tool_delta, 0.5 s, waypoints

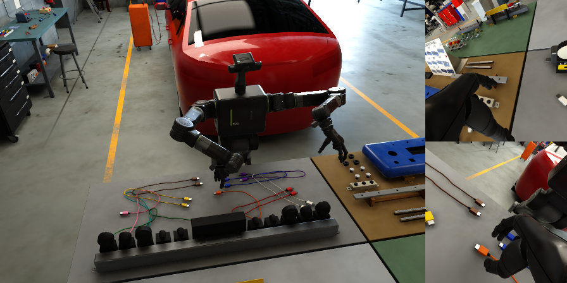R -1 1104 1294, -14 99 -4, -31 0 95, 44, tips 15 17 124, 23 77 125, 6 76 125, -10 40 66, -21 39 60. L 563 976 1331, -9 99 -10, -75 0 66, 96, tips 15 12 123, 24 -105 124, 6 -106 125, -10 -40 66, -21 -39 60. Base. Camera 1191, -2 55 84, 100 3 0

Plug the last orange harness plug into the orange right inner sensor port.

R488510508498499510499t500499500i500501500m500501500r500500500l500500500 L500500500t500500500i500500500r500500500l500500500 B500500500
